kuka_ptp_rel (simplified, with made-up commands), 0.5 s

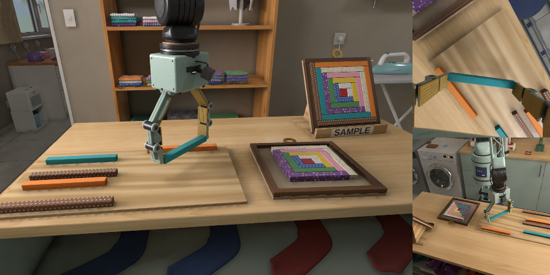R joints -26 49 101 2 30 -24, 747 351 64, 1 2 -100, -75 66 1, 168. Torso joints 222. Base. Camera 105 340 371, 91 -7 -40, -8 -100 0

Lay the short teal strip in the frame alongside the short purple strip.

PTP_REL {A1 9.27, A2 -2.60, A3 8.21, A4 0.01, A5 -5.64, A6 -31.77}
GRIP(158.6)
